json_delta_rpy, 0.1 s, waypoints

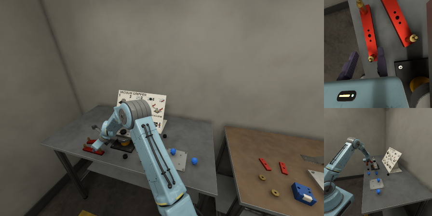R 719 82 59, 48 35 -80, 58 -82 0, 48. Base. Camera 11 129 664, 68 -54 -50, -62 -79 0

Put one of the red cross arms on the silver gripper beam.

{"arm": {"position": {"x": 3.7, "y": 6.2, "z": -23.5}, "rotation": {"roll": -0.4, "pitch": 0.2, "yaw": 0.2}}, "base": {"forward": -0.2, "left": -0.2, "turn_left": 0.0}}
